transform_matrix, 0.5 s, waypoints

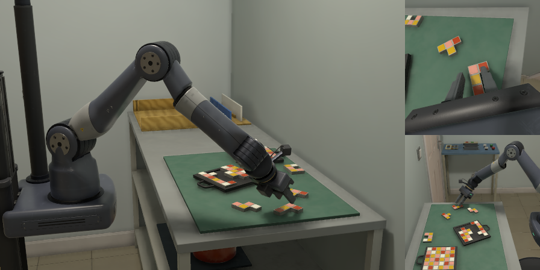R 652 -186 56, 60 35 -72, 51 -86 0, 36. Base. Camera 170 -1378 588, 19 94 -27, 98 -20 -1
matrix: 0.622 0.506 0.597 0.652 0.368 -0.862 0.347 -0.186 0.691 0.004 -0.723 0.056; gripper: 0.036
base: 0.000 0.000 0.000

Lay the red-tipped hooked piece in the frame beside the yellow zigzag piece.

matrix: 0.622 0.506 0.597 0.651 0.368 -0.862 0.347 -0.186 0.691 0.004 -0.723 0.033
